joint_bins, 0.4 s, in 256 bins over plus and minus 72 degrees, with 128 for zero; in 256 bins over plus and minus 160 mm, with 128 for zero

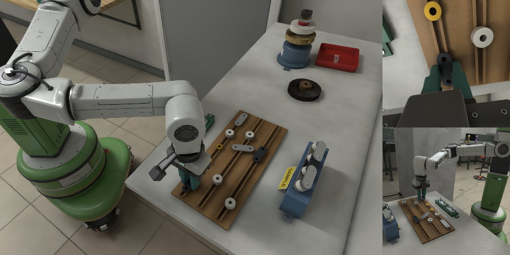R joints 95 81 -97 103 80 -85 -49, 676 -415 28, 0 0 -100, 85 -53 0, 22. Torso joints 400. Base. Camera 728 -751 593, -8 68 -73, 100 7 -5

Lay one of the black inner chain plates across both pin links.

128 129 129 129 129 127 128 0 128 128 128 128
